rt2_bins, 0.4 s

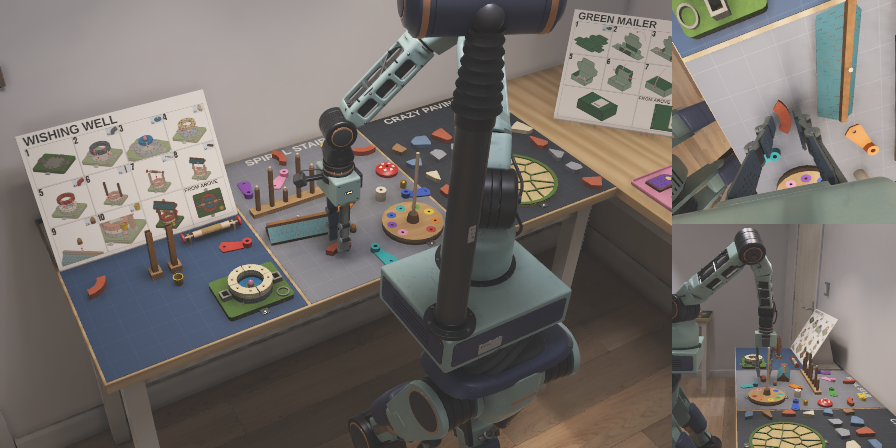R 366 107 841, 0 -1 -100, 100 -4 0, 34. Base. Camera -831 766 1957, 69 -38 -62, -48 -88 0

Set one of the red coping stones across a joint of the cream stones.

0 128 128 118 128 128 126 255 128 128 128
